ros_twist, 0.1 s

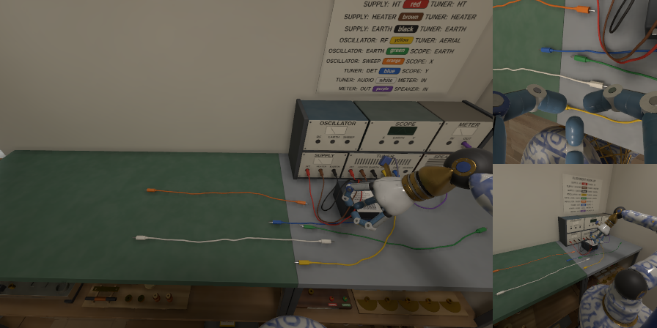R 411 -116 162, 31 49 -82, -40 -71 -58, 19, tips 0 -17 132, 15 9 133, -15 9 133. Base. Head 1 39. Camera 26 153 620, 78 2 -63, 2 -100 0

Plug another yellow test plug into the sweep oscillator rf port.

twist: {linear: {x: -0.167, y: 0.192, z: -0.035}, angular: {x: -0.06, y: 0.05, z: 0.64}}
gripper: {position: 0.019}
thumb: {thumb_x: 0.000, thumb_y: 0.000, thumb_z: 0.000}
index: {index_x: 0.000, index_y: 0.000, index_z: 0.000}
middle: {middle_x: 0.000, middle_y: 0.000, middle_z: 0.000}
cmd_vel: {linear: {x: 0.000, y: 0.000}, angular: {z: 0.00}}
head: {pan: 0.00, tilt: 0.00}
